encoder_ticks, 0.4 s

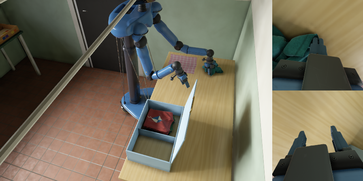R joints 10 9 127 7 -112 -51, 508 -265 150, 42 4 -91, 65 -71 27, 66. L joints -6 40 55 10 -83 -44, 696 109 20, 18 -20 -96, -76 -65 -1, 2. Torso joints 617. Base. Camera 651 -1688 1469, -29 65 -70, 94 35 -7
2160,2149,3497,2125,776,1465,66,1977,2503,2669,2165,1102,1549,2,617,0,0,2048

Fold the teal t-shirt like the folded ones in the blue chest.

2159,2149,3497,2125,776,1465,66,1950,2486,2770,2151,1054,1591,0,617,0,0,2048
